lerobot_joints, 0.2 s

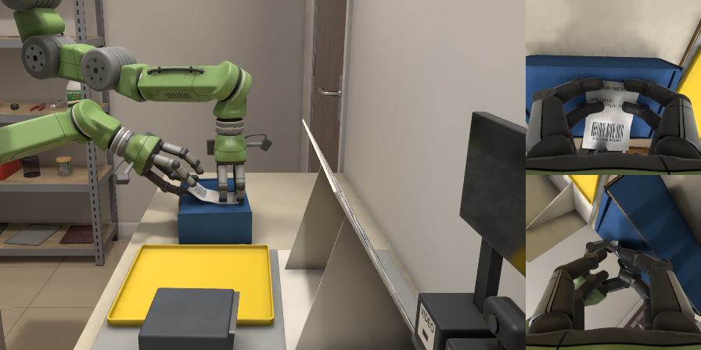R joints -44 -45 49 93 -31 -70 -65, 470 -51 120, 87 -7 -48, -34 61 -71, 16, tips 19 -16 146, 18 16 147, -18 16 146, -18 -16 146. L joints -26 16 55 22 38 -114 159, 553 -33 70, 1 0 -100, 8 -100 0, 25, tips 18 20 129, 18 -20 130, -18 -20 130, -18 20 130. Torso joints 734. Base. Camera 581 -1134 456, 4 96 -29, 100 -3 1
{"right_j1.pos": -44.1, "right_j2.pos": -45.2, "right_j3.pos": 49.5, "right_j4.pos": 93.3, "right_j5.pos": -30.8, "right_j6.pos": -69.7, "right_j7.pos": -65.0, "right_grip.pos": 13, "right_thumb_x.pos": 18.6, "right_thumb_y.pos": -15.8, "right_thumb_z.pos": 146.3, "right_index_x.pos": 18.4, "right_index_y.pos": 16.3, "right_index_z.pos": 146.6, "right_middle_x.pos": -18.4, "right_middle_y.pos": 15.6, "right_middle_z.pos": 146.2, "right_ring_x.pos": -18.4, "right_ring_y.pos": -16.0, "right_ring_z.pos": 146.4, "left_j1.pos": -26.1, "left_j2.pos": 16.0, "left_j3.pos": 55.3, "left_j4.pos": 22.3, "left_j5.pos": 37.6, "left_j6.pos": -114.1, "left_j7.pos": 158.5, "left_grip.pos": 19, "left_thumb_x.pos": 18.2, "left_thumb_y.pos": 20.1, "left_thumb_z.pos": 129.4, "left_index_x.pos": 18.4, "left_index_y.pos": -20.5, "left_index_z.pos": 129.8, "left_middle_x.pos": -18.4, "left_middle_y.pos": -20.3, "left_middle_z.pos": 129.6, "left_ring_x.pos": -18.4, "left_ring_y.pos": 20.3, "left_ring_z.pos": 129.8, "t1.pos": 734.3, "forward.pos": 0.0, "left.pos": 0.0, "turn_left.pos": 0.0}

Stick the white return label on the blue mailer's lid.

{"right_j1.pos": -44.0, "right_j2.pos": -45.1, "right_j3.pos": 49.6, "right_j4.pos": 93.3, "right_j5.pos": -30.6, "right_j6.pos": -69.7, "right_j7.pos": -65.3, "right_grip.pos": 13, "right_thumb_x.pos": 18.6, "right_thumb_y.pos": -15.9, "right_thumb_z.pos": 146.3, "right_index_x.pos": 18.4, "right_index_y.pos": 15.8, "right_index_z.pos": 147.0, "right_middle_x.pos": -18.4, "right_middle_y.pos": 16.0, "right_middle_z.pos": 146.3, "right_ring_x.pos": -18.4, "right_ring_y.pos": -16.2, "right_ring_z.pos": 146.4, "left_j1.pos": -26.0, "left_j2.pos": 16.6, "left_j3.pos": 53.6, "left_j4.pos": 22.0, "left_j5.pos": 37.0, "left_j6.pos": -112.8, "left_j7.pos": 157.8, "left_grip.pos": 20, "left_thumb_x.pos": 18.2, "left_thumb_y.pos": 21.2, "left_thumb_z.pos": 130.7, "left_index_x.pos": 18.4, "left_index_y.pos": -20.8, "left_index_z.pos": 130.8, "left_middle_x.pos": -18.4, "left_middle_y.pos": -20.7, "left_middle_z.pos": 130.8, "left_ring_x.pos": -18.4, "left_ring_y.pos": 20.6, "left_ring_z.pos": 130.9, "t1.pos": 733.7, "forward.pos": 0.0, "left.pos": 0.0, "turn_left.pos": 0.0}
